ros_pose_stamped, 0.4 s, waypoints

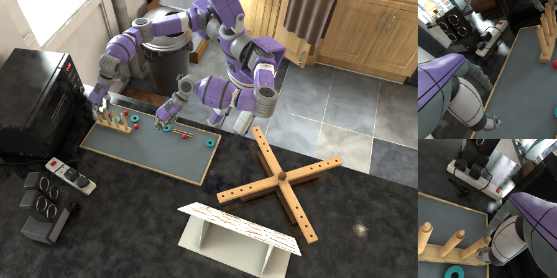R 696 -133 135, 0 0 -100, 98 20 0, 13, tips 15 27 124, 15 67 126, 6 43 74, -10 40 66. L 539 147 193, 0 0 -100, -98 18 0, 44, tips 15 -17 124, 24 -77 126, 6 -76 125, -10 -40 66. Base. Camera 959 926 1345, -36 -43 -82, -78 63 1
right_pose: {position: {x: 0.6958, y: -0.1332, z: 0.1353}, orientation: {x: -0.634, y: -0.774, z: 0.002, w: 0.001}}
right_gripper: {position: 0.0134}
right_thumb: {thumb_x: 0.0152, thumb_y: 0.0265, thumb_z: 0.1244}
right_index: {index_x: 0.0150, index_y: 0.0667, index_z: 0.1256}
right_middle: {middle_x: 0.0065, middle_y: 0.0432, middle_z: 0.0739}
right_ring: {ring_x: -0.0100, ring_y: 0.0403, ring_z: 0.0658}
left_pose: {position: {x: 0.5393, y: 0.1471, z: 0.1929}, orientation: {x: -0.642, y: 0.767, z: 0.000, w: 0.001}}
left_gripper: {position: 0.0445}
left_thumb: {thumb_x: 0.0154, thumb_y: -0.0168, thumb_z: 0.1241}
left_index: {index_x: 0.0236, index_y: -0.0765, index_z: 0.1255}
left_middle: {middle_x: 0.0060, middle_y: -0.0761, middle_z: 0.1248}
left_ring: {ring_x: -0.0103, ring_y: -0.0401, ring_z: 0.0658}
base: {forward: 0.0000, left: 0.0000, turn_left: 0.000}

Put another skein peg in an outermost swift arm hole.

right_pose: {position: {x: 0.6953, y: -0.1335, z: 0.1222}, orientation: {x: -0.638, y: -0.770, z: 0.002, w: 0.002}}
right_thumb: {thumb_x: 0.0153, thumb_y: 0.0280, thumb_z: 0.1244}
right_index: {index_x: 0.0149, index_y: 0.0647, index_z: 0.1256}
right_middle: {middle_x: 0.0064, middle_y: 0.0433, middle_z: 0.0741}
right_ring: {ring_x: -0.0100, ring_y: 0.0404, ring_z: 0.0665}
left_pose: {position: {x: 0.5393, y: 0.1471, z: 0.1931}, orientation: {x: -0.639, y: 0.769, z: 0.001, w: 0.002}}
left_thumb: {thumb_x: 0.0165, thumb_y: -0.0173, thumb_z: 0.1240}
left_middle: {middle_x: 0.0060, middle_y: -0.0759, middle_z: 0.1248}
left_ring: {ring_x: -0.0103, ring_y: -0.0402, ring_z: 0.0649}
base: {forward: 0.0000, left: 0.0001, turn_left: 0.000}
